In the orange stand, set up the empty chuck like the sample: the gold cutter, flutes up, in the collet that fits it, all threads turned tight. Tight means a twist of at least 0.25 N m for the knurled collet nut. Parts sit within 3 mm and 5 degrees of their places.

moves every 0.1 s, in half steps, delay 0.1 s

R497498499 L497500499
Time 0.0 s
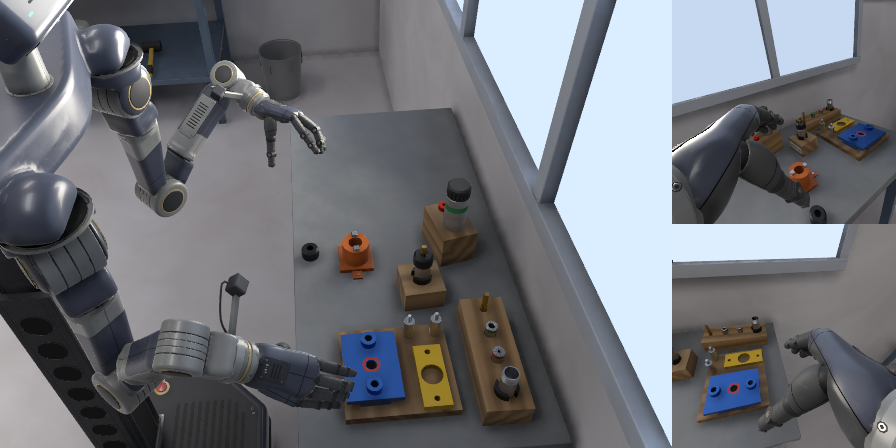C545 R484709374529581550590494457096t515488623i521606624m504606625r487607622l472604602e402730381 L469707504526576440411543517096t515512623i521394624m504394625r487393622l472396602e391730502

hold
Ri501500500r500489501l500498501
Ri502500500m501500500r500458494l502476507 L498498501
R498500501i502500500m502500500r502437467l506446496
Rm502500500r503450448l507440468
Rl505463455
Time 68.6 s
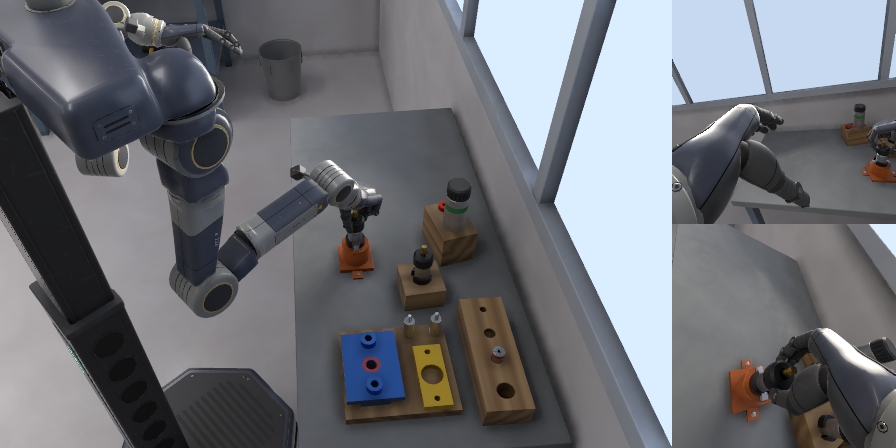C545 R502741486499600500560500580033t514523624i525571625m506570625r490542556l478541551e435701409 L425679552557576470421543457096t515512623i521394624m504394625r487393622l472396602e366701501

R497500502500582500500i497481495
R499500503500586500500t506536486
R499500503497596499500
R499500503497604499500
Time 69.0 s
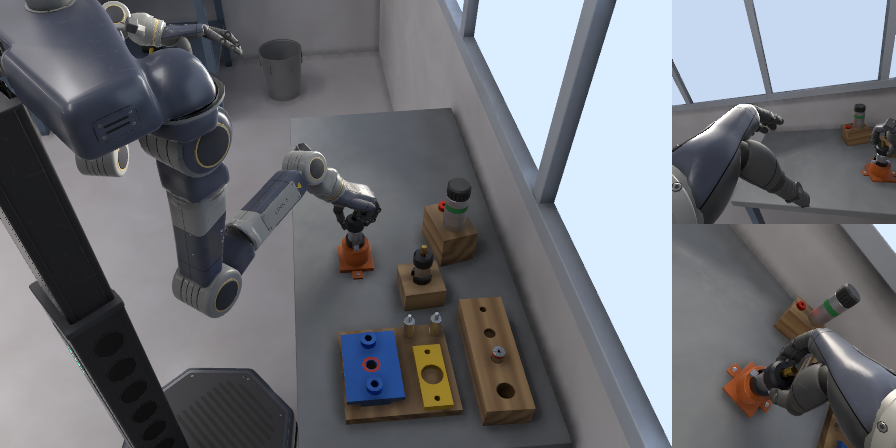C545 R502741486499600501596501529033t514523624i524571625m505570625r489543556l478542551e438701410 L425679552557576470421543457096t515512623i521394624m504394625r487393622l472396602e366701501

R501500502499606498500
R501500502497606499500
R503500501498606501500
R503498501498594501500
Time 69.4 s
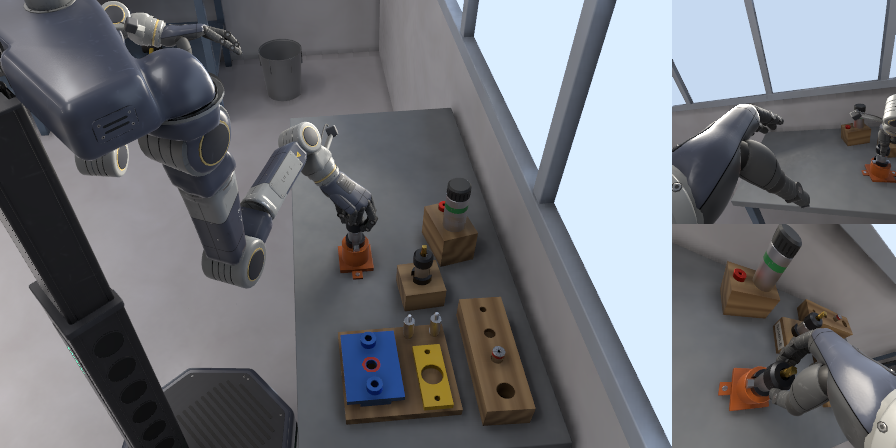C545 R502741486500600501588500452033t514523624i524571625m505570625r489543556l478542551e449701426 L425679552558576470421543457096t515512623i521394624m504394625r487393622l472396602e366701501

R502498499498572501500
R502500499498558501500
R502498499500552500500
R502498499500542500500e498484542
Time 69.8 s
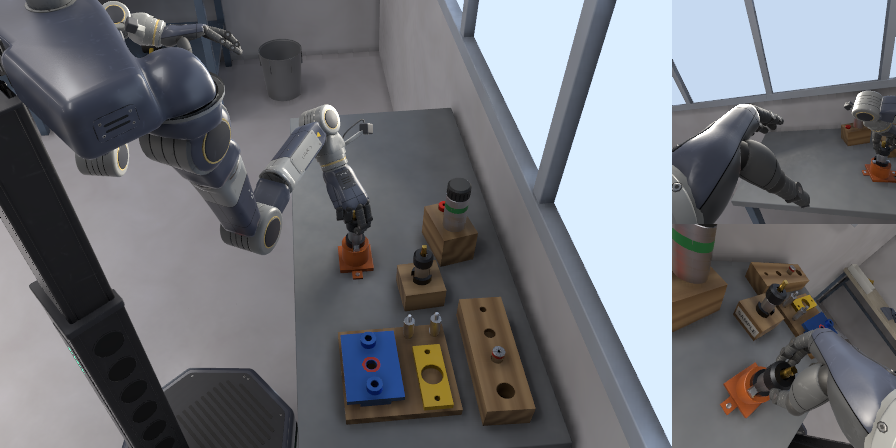C545 R502741487501600500546500411033t514523624i524571626m505570625r489543556l478542551e454697441 L425679552557576470421543457096t515512623i521394624m504394625r487393622l472396602e366701501

Rt506535487
R500500500499504503500
hold
R502498499500500500500
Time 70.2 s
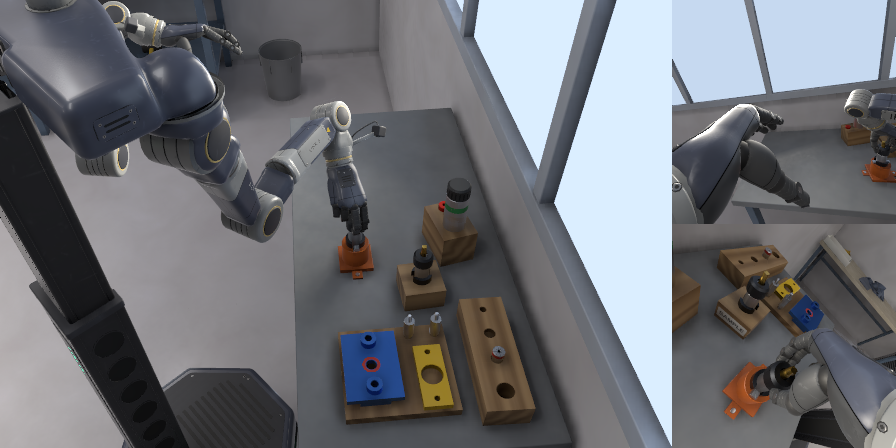C545 R502741487500600500528500404033t514523624i524571626m505570625r489543556l478542551e454695446 L425679552558576470421543457096t515512623i521394624m504394625r487393622l472396602e366701501

hold
hold
R502498499500496500500t503520495i499489498m500491498
R502498499500494500500t500502500i500499500m500499500
R502500499500488500500t500499500i500501500m500501500
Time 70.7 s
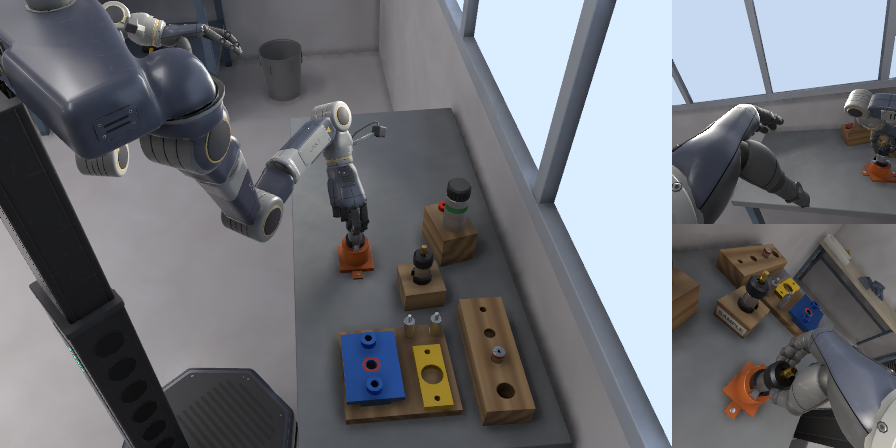C545 R502741487500600500529500404033t514523624i524571626m505570625r489543556l478542551e454695446 L425679552558576470421543457096t515512623i521394624m504394625r487393622l472396602e366701501

R502500499500482500500t500498500i500502500m500502500
R501498497500474500500t500497500i500503500m500503500
R499498498500462500500t500493500i500507500m500507500r500499502l500499501
R499500498500436500500t501494500i500505500m501507500r501497503l500498503
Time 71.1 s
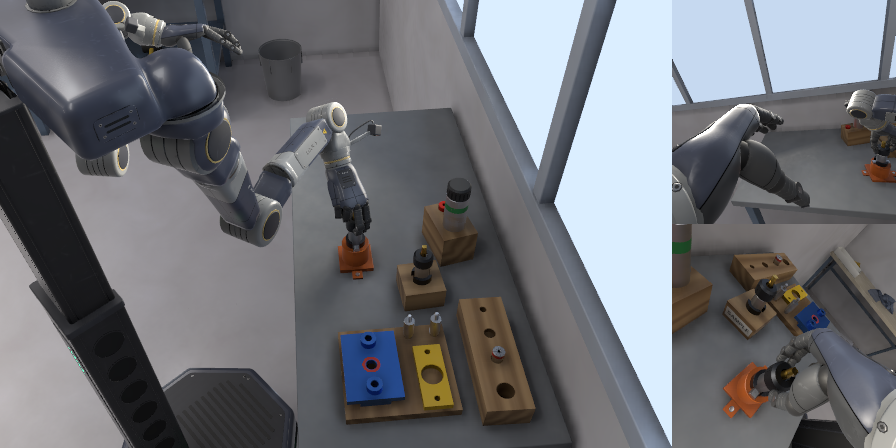C545 R502741487500600501541500409039t514520624i524574626m505573625r489543556l478542551e453696443 L425679552557576470421543457096t515512623i521394624m504394625r487393622l472396602e366701501

R501500497500410500500t501497500i500502500m501503500r500498506l501498506
R498500497500400500500t501500500r500500504l501499503
R498498497500398500500t500501500r500500503l500500502
R499500498502398499500r500500502l500500502
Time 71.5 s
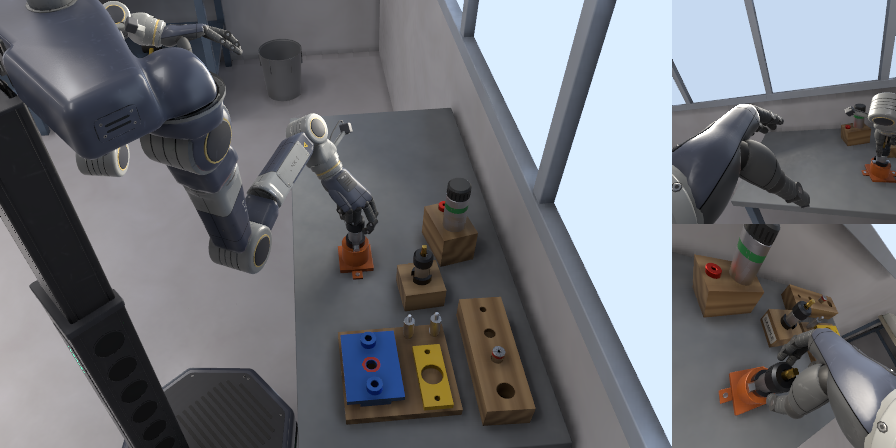C545 R502741487499600500586501448049t515515625i524579626m506579625r490541561l478540556e448701429 L425679552558576470421543457096t515512623i521394624m504394625r487393622l472396602e366701501

R499500498502398499500t500501500r500500502
R499500498501400497500r500500502
R499500498501406497500r500500502l501500501
R501498497502412499500r500500502
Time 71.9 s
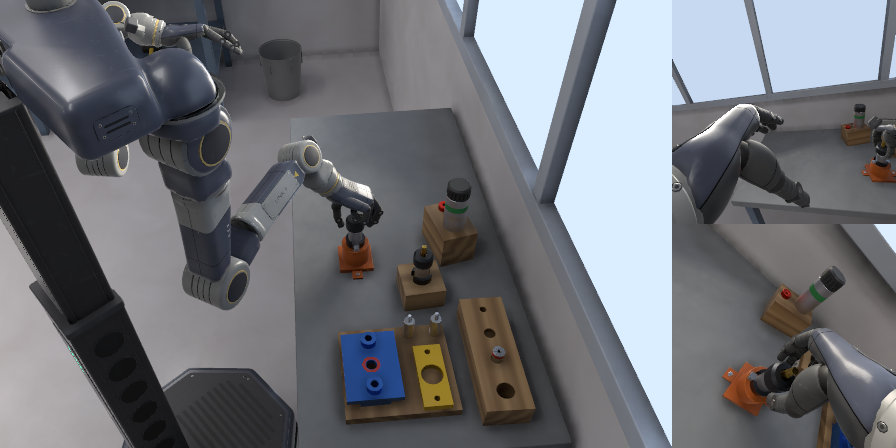C545 R502741487499600500597501523048t515515625i524578626m506578625r490541564l478540558e439702411 L425679552558576470421543457096t515512623i521394624m504394625r487393622l472396602e366701501

R501498497503418501500l500500501
R501500497502420499500l500499501
R502500499502420499500
R502500499500418500500
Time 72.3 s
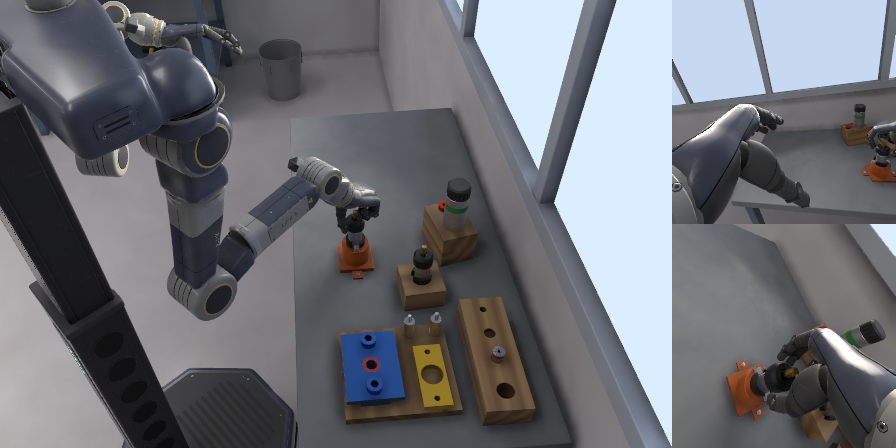C545 R502741486500600500564500577048t515516625i524578626m506578625r490541566l478540559e435701408 L425679552558576470421543457096t515512623i521394624m504394625r487393622l472396602e366701501

R499500498500412500500
R499500498500404500500
R499498498500398500500
R499498498501396502500
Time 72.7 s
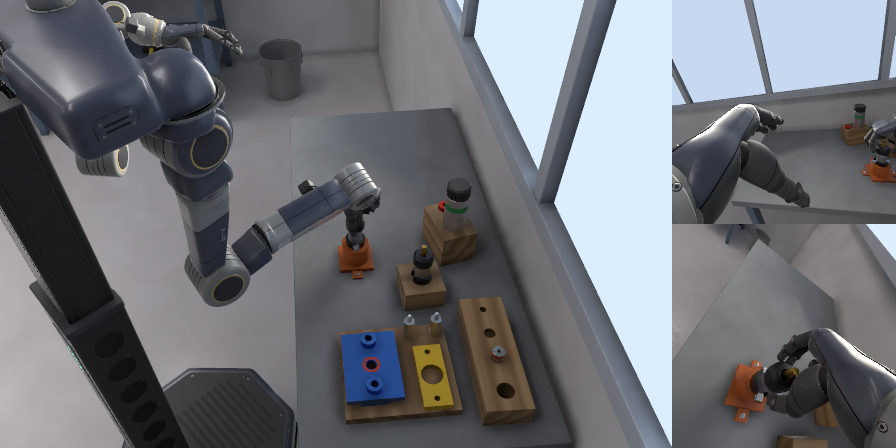C545 R502741486500600500503500600048t515516625i524578626m506578625r490541566l478539559e442702418 L425679552557576470421543457096t515512623i521394624m504394625r487393622l472396602e366701501

R499498498501396502500
R499498498500396500500
R499498498499396498500
R500498496497398499500
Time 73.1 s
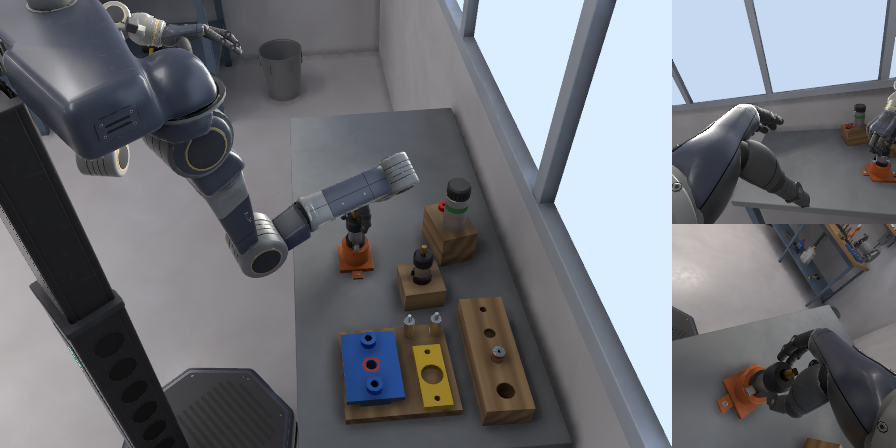C545 R502741487500600501432499573048t515516625i524578626m506578625r490541566l478539559e459699431 L425679552557576470421543457096t515512623i521394624m504394625r487393622l472396602e366701501

R500498496498410501500
R499498498500426500500
R499500498500434500500
R499500498500450500500
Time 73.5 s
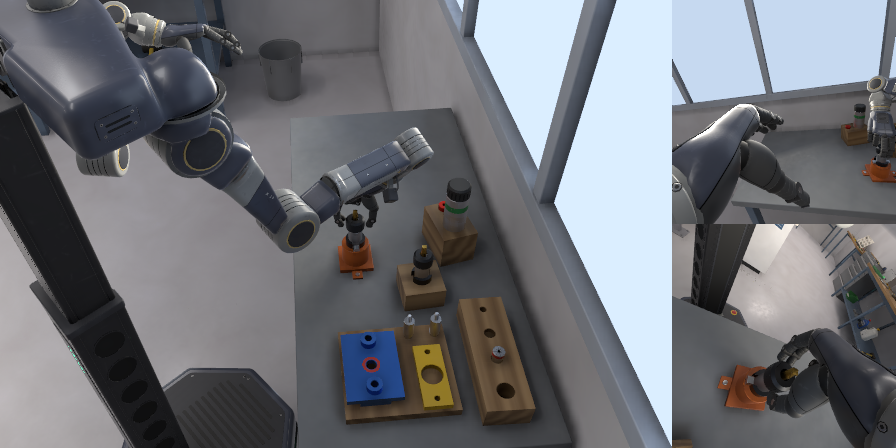C545 R502741487500600501401500514048t515516625i524578626m506578625r490541566l478539559e471692439 L425679552557576470421543457096t515512623i521394624m504394625r487393622l472396602e366701500

R499498498499476498500
hold
hold
hold
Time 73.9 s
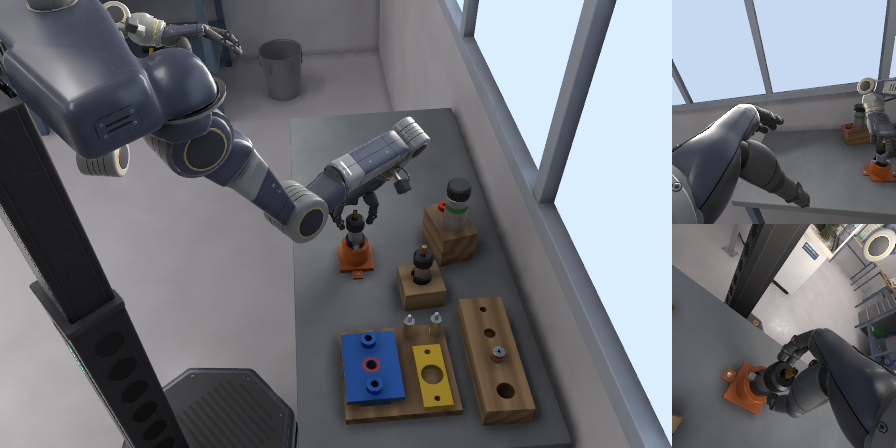C545 R502741487500600500400500490048t515516625i524578626m506578625r490541566l478539559e474690441 L425679552557576470421543457096t515512623i521394624m504394625r487393622l472396602e366701500

R499500498501504502500t500509500i500490500m500491500
R499500498501506502500t500512500i500487500m500488500
R499500498500508500500t500502500i499497500m500498500
R499498498499514498500t501513497i499494498m500495498r500500499l500500499
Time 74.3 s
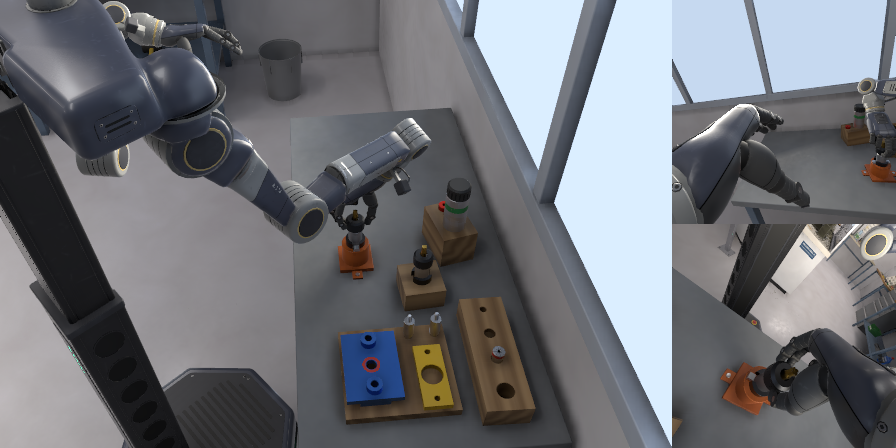C545 R502741487499600500400500493036t515521625i524572626m506572626r490541566l478539559e474690441 L425679552557576470421543457096t515512623i521394624m504394625r487393622l472396602e366701500

R499500498500524500500t503530490i498486495m500487494r500500497l501500498
R499500498500534500500t505543481i497477492m499479491l501501497
R499498498500552500500r500500497
R497498499502568499500t506542482i496476493m499478492r500500497l501500498
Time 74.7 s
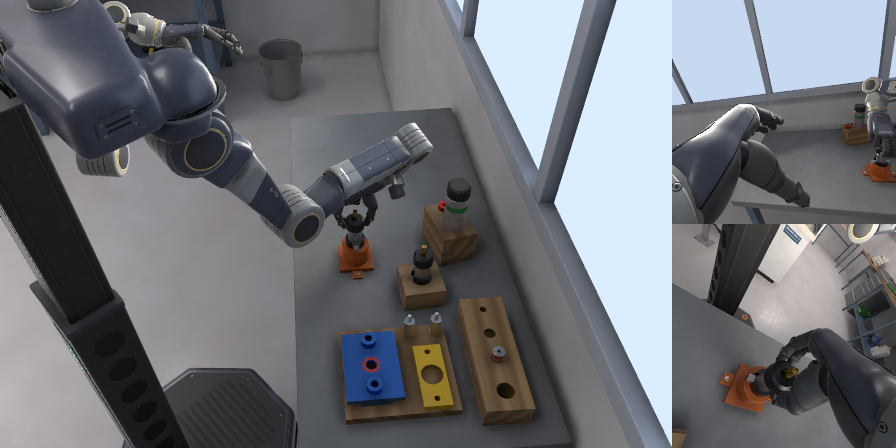C545 R502741487500600500401500510033t514524624i525571625m506572625r490541563l479539557e472692440 L425679552557576470421543457096t515512623i521394624m504394625r487393622l472396602e366701501

R497498499502586499500i497476492l500500498
R497498499500598500500r500500497l500500498
R497500499500604500500t506540483i497477493m501480492l500500498
R497500499500606500500t505537485i496480494m501483493r500501497l500501498
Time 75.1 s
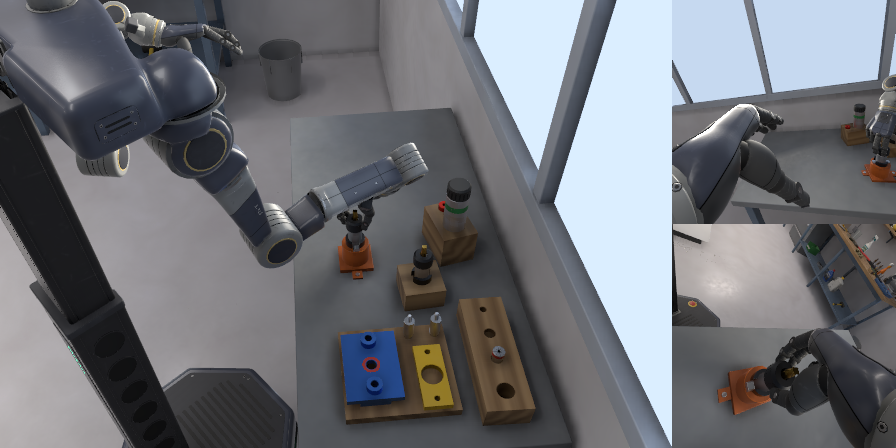C545 R502741486500600500425500567032t514524624i525571625m504570625r490541560l479540555e461698432 L425679552557576470421543457096t515512623i521394624m504394625r487393622l472396602e366701501

R497500499500606500500t505534487i496481495m501484494l500501498
R497500499500604500500t505533488i496482495m500485494r500501498l500501498
R499500498500600500500t505531489i497483495m500486495r500501498
R499500498502594499500l500501499
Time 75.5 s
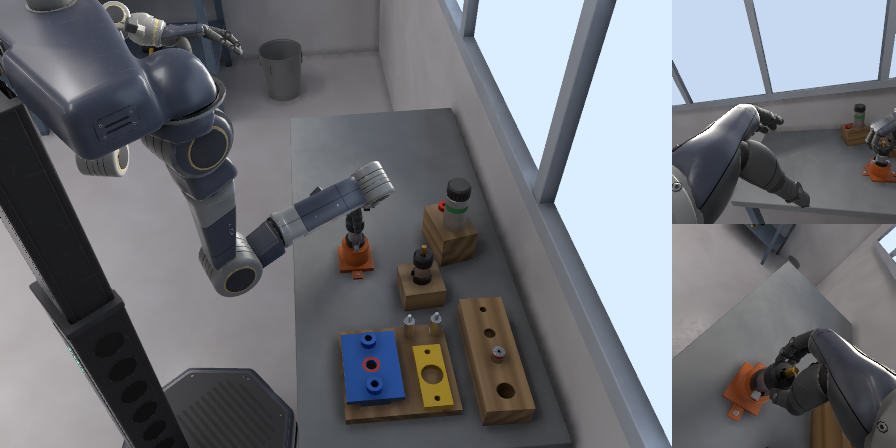C545 R502741486500600500496500600033t514523624i525571626m505571625r490541557l478541552e444702419 L425679552557576470421543457096t515512623i521394624m504394625r487393622l472396602e366701501

R500500500502588499500r499501499
R498500501500582500500t504532489i497482495
R498500501500580500500t504534488i497481495m501485495
R498500501500580500500
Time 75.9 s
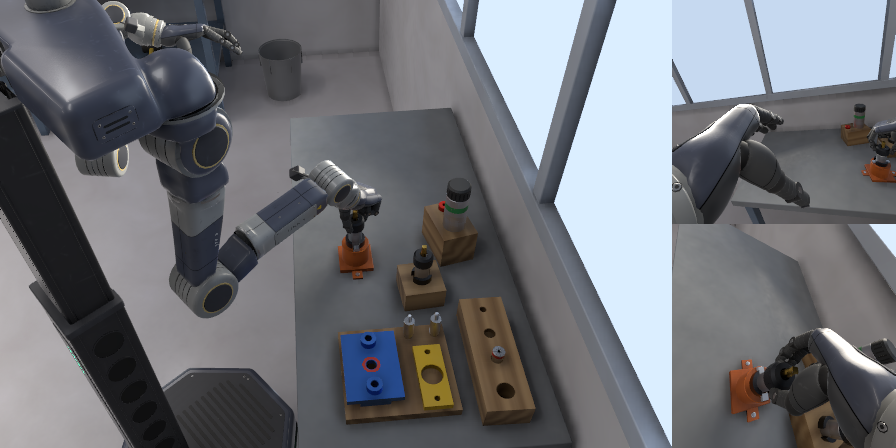C545 R502741486500600500559500581033t515523624i525571625m505570625r490542556l478542551e435701409 L425679552558576470421543457096t515512623i521394624m504394625r487393622l472396602e366701501

R500500500500582500500
R500500500500588500500
R500500500500598500500t506533489i496483495r500501500
R500500500500604500500
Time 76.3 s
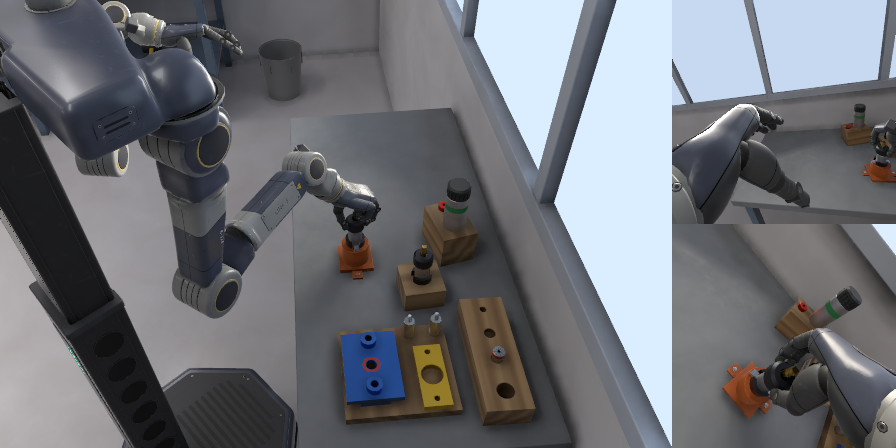C545 R502741486500600501595500531033t513523624i526570626m506571625r490542556l478542551e438702410 L425679552557576470421543457096t515512623i521394624m504394625r487393622l472396602e366701501

R502500499498606501500t507532489m499486495
R502500499499608503500
R502500499499608503500
R501498497498604501500
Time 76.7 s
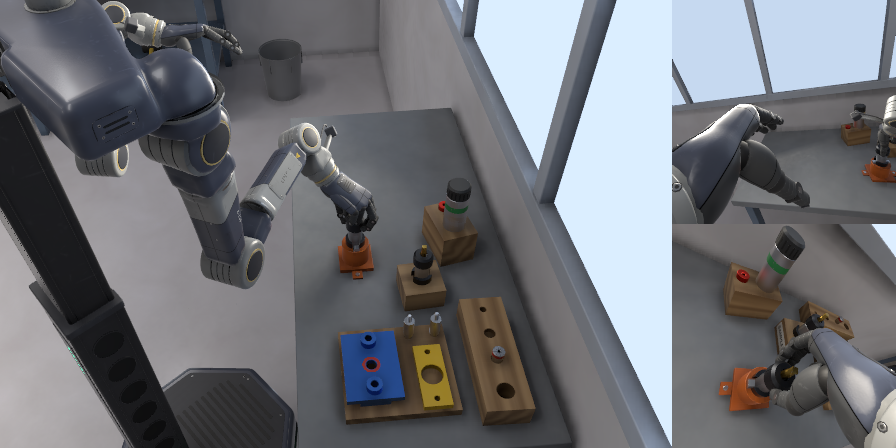C545 R502741487500600501589500454033t513523624i525570626m505570625r490543556l478542551e448701426 L425679552558576470421543457096t515512623i521394624m504394625r487393622l472396602e366701501

R501498497498594501500t507534488m501485495
R501498497499584503500
R501498497499556503500
R499498498499522503500
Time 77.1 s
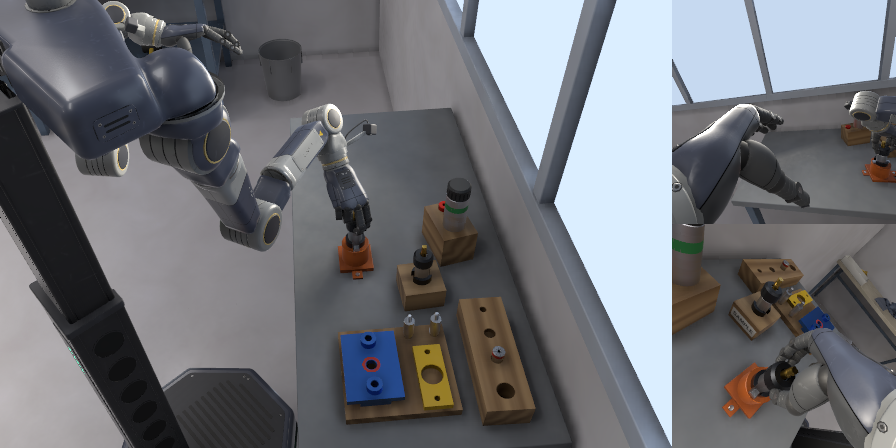C545 R502741487501600501538500407033t514523624i524570626m506571625r490543556l478542551e454696443 L425679552558576470421543457096t515512623i521394624m504394625r487393622l472396602e366701501

hold
hold
R501498497499498503500t506529491i497485496m500487496
R501498497499496503500t503513498i499494499m500495499
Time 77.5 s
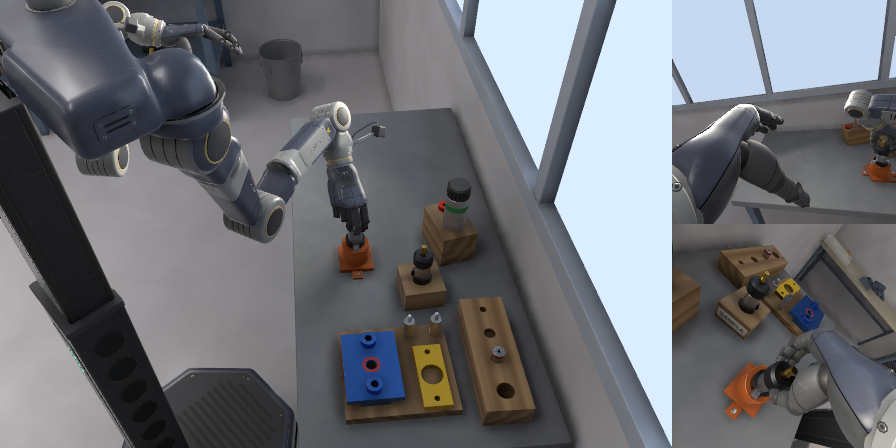C545 R502741487501600501529500404033t514523624i525570626m506571625r490543556l478542551e455695446 L425679552558576470421543457096t515512623i521394624m504394625r487393622l472396602e366701501

R501498497501490502500t500499500i500501500m500501500
R499500498501482502500t500498500i500502500m500502500
R499500498498474501500t500497500i500503500m500503500
R499498498498462501500t500497500i500503500m500503500
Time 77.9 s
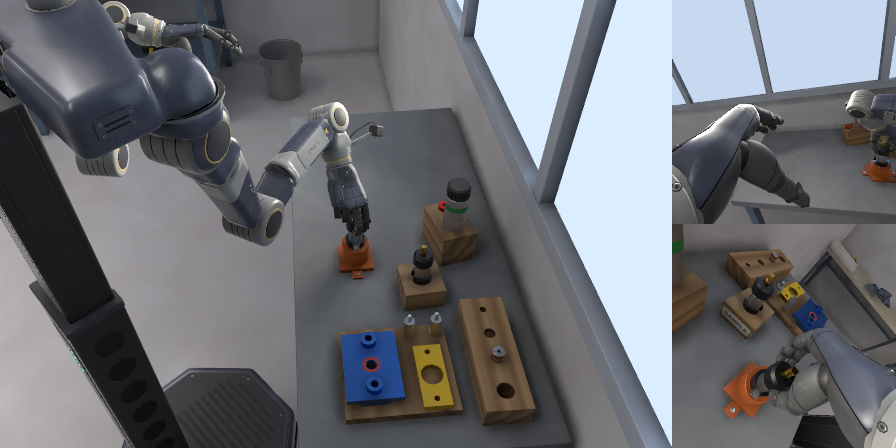C545 R502741487501600501536501407037t514521625i525573626m506573626r490543556l478542551e454696444 L425679552558576470421543457096t515512623i521394624m504394625r487393622l472396602e366701501

R501500497501436502500t500494500i500506500m501506500r500498503l500499503
R500500496500412500500t501496500i499504500r500499503
R497500495500400500500m500502500r500498506l501498506
R495500496500398500500t501500500m500499500r500500504l501499503
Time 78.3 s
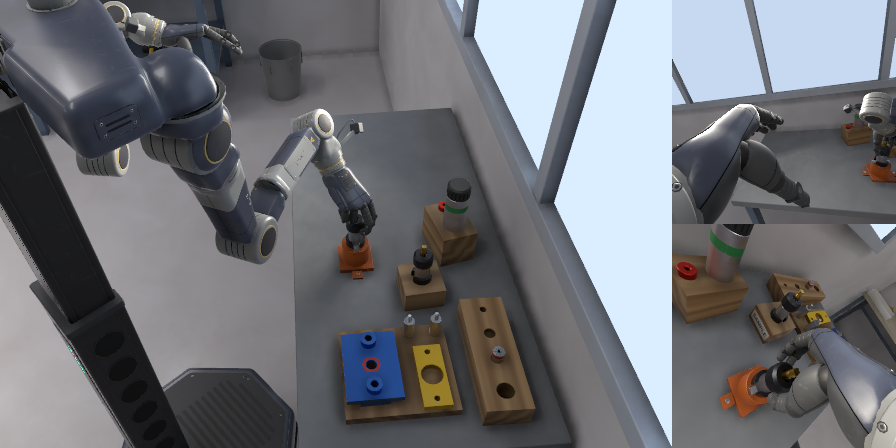C545 R503741487500600500574500433048t514516625i524578626m506579626r490542558l478541553e451700433 L425679552557576470421543457096t515512623i521394624m504394625r487393622l472396602e366701501

R498500497500398500500r500500502l500500503
R499500498502398499500r500500502l500500502
R500500500502402499500r500500502
R499500498502406499500r500500502
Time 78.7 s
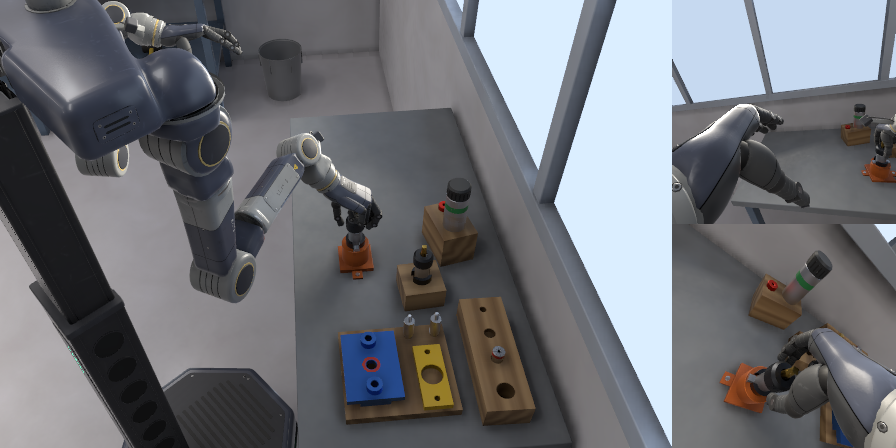C545 R502741487499600500600501505048t515515625i524578626m506578626r490541563l478540557e442702414 L425679552558576470421543457096t515512623i521394624m504394625r487393622l472396602e366701501

R501498497502412499500r500500502l501500501
R501498497502418499500
R501500497502420499500r500499501
R501500497502420499500r500499501
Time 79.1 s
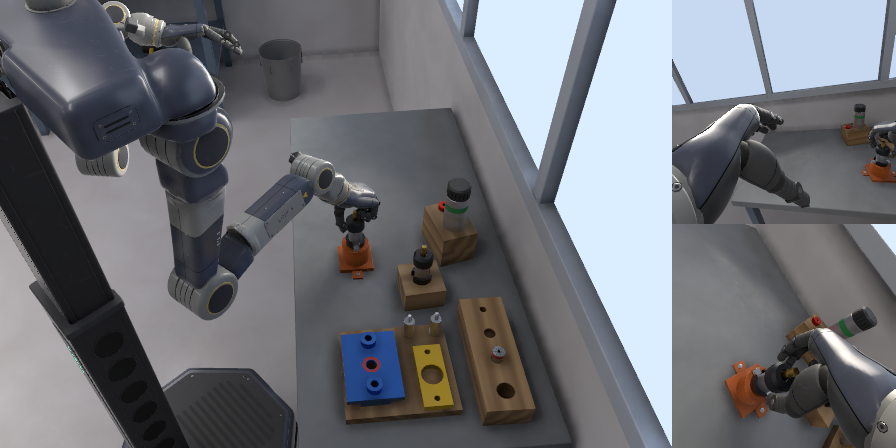C545 R502741487500600500575500566048t515515625i524578626m506578626r490541565l479540559e435701408 L425679552558576470421543457096t515512623i521394624m504394625r487393622l472396602e366701501

R501500497500418500500
R501500497500412500500
R500500500500404500500
R499498498500398500500
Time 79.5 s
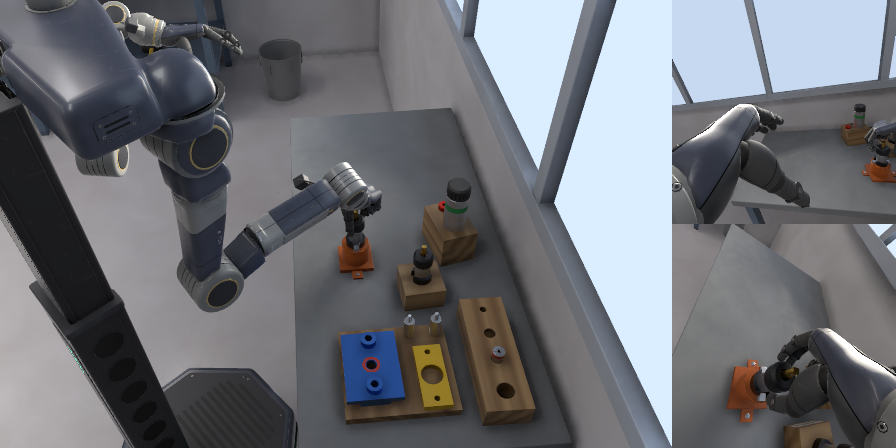C545 R502741486500600500522500598048t515515625i524578626m506578626r490540566l479540559e439702414 L425679552557576470421543457096t515512623i521394624m504394625r487393622l472396602e366701501

R499498498500396500500
R499498498500396500500e579482568
R499500498500396500500
R499498498498396501500
